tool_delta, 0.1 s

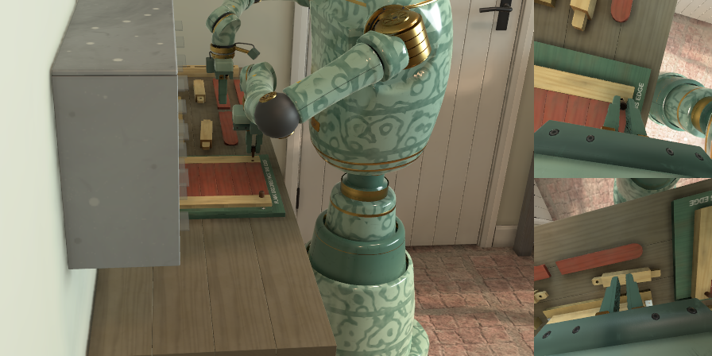R -92 752 2005, 0 100 0, 13 0 -99, 12. L -3 805 1800, -3 96 27, 99 0 12, 12. Base. Camera 867, 2 44 90, 100 -4 0

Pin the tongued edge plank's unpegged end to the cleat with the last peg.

R500500500500500500500 L498500504500500500489 B500500500
